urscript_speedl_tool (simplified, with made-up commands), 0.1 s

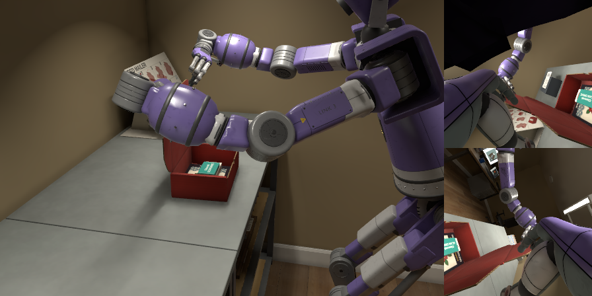R -94 320 1347, -44 72 -54, 34 -43 -84, 43, tips 15 7 125, 15 86 125, 6 44 74, -10 40 66. L -150 321 1030, -23 72 65, -60 42 -68, 42, tips 15 -8 125, 15 -86 125, 6 -44 74, -10 -40 66. Base. Camera 1385, 0 37 93, 100 0 0

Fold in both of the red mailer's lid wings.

right: speedl(in_tool([0.050, 0.010, 0.140, 0.00, 0.00, 0.00]), a=5)
right: rq_move(141)
right: set_thumb([0.000, 0.000, 0.000])
right: set_index([0.000, 0.000, 0.000])
right: set_middle([0.000, 0.000, 0.000])
right: set_ring([0.000, 0.000, 0.000])
left: speedl(in_tool([0.051, -0.011, 0.139, 0.00, 0.00, 0.00]), a=5)
left: rq_move(142)
left: set_thumb([0.000, 0.000, 0.000])
left: set_index([0.000, 0.000, 0.000])
left: set_middle([0.000, 0.000, 0.000])
left: set_ring([0.000, 0.000, 0.000])
set_base([0.000, 0.000, 0.00])
